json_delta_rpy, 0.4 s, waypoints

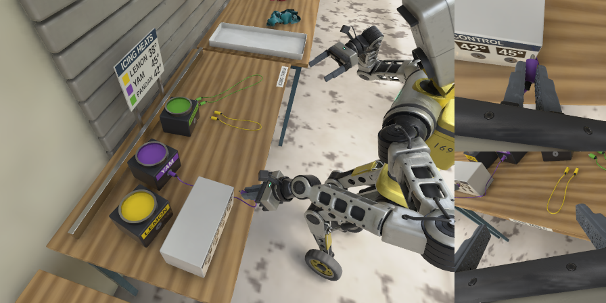R 388 -23 1102, 49 73 -48, 79 -60 -11, 110. L 335 502 948, 72 18 -68, 24 -97 0, 14. Base. Camera 124 870 1662, 40 -50 -77, -78 -62 0

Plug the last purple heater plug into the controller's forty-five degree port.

{"right": {"position": {"x": 0.1, "y": 0.1, "z": 0.1}}, "left": {"position": {"x": -41.2, "y": 16.2, "z": -35.1}, "rotation": {"roll": -0.1, "pitch": -0.3, "yaw": 4.3}, "grip": 0.00}}
